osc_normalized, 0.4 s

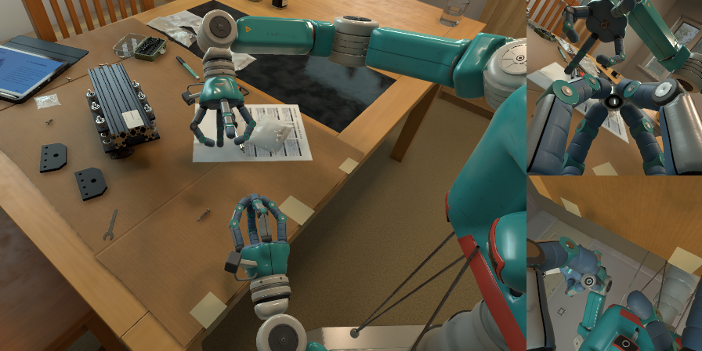R 528 -298 128, -9 73 -68, -99 -16 -3, 36, tips 0 -26 112, 96 0 109, 0 24 111, -96 0 109. L 476 -161 125, 17 -95 27, -14 25 96, 15, tips 0 12 123, 12 0 123, 0 -17 122, -16 0 123. Camera 510 206 602, -8 -67 -74, -100 5 7

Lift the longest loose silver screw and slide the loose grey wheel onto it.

[0.062, 0.096, -0.069, -0.335, 0.170, -0.247, 0.45, 0.000, 0.021, -0.011, 0.000, 0.000, 0.000, 0.000, 0.000, -0.001, 0.000, 0.000, 0.000, 0.000, 0.000, 0.000, 0.000, 0.000, 0.000, 0.99, 0.000, 0.000, 0.000, 0.000, 0.000, 0.000, 0.000, 0.000, 0.000, 0.000, 0.000, 0.000]
